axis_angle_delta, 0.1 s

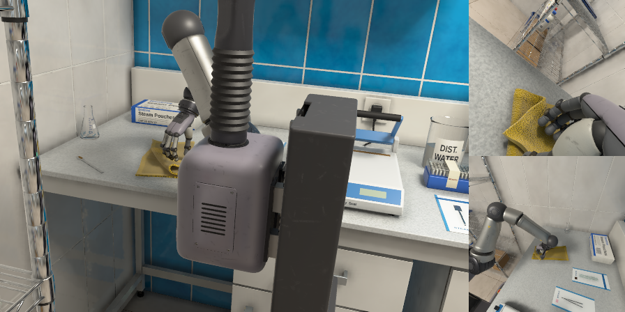R 288 -401 41, -2 -4 -100, 37 93 -4, 33, tips 12 16 105, 19 62 105, 3 62 105, -11 62 102. Camera -132 692 481, 22 -91 -35, -96 -26 6

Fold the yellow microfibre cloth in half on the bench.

position: -0.1 -0.1 -1.7; rotation: 0.32 -0.04 0.95 0.6; gripper: 3.3; thumb: 0.1 0.0 0.0; index: -0.1 0.0 0.1; middle: 0.0 0.1 0.0; ring: 0.0 0.1 0.0
